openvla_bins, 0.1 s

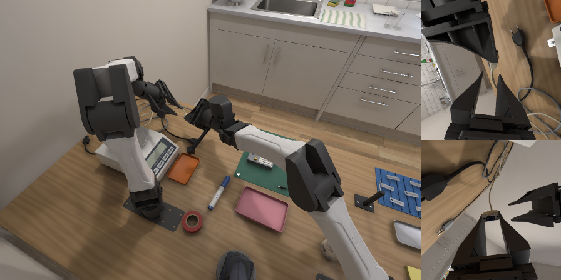R -82 -80 776, -58 -40 71, -66 -27 -70, 30. L -125 -112 756, 64 20 75, -66 64 39, 32. Camera 641, 0 -64 -76

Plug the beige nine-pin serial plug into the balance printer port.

128 128 128 128 128 128 68 131 130 134 126 129 128 107
